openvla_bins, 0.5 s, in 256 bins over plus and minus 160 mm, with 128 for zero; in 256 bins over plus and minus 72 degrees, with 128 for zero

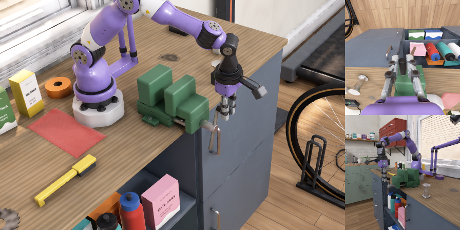R 143 -8 1193, 7 73 68, -62 57 -54, 15. Camera 1697, -6 -79 -61

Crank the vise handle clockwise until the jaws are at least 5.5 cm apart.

98 190 122 134 124 131 30
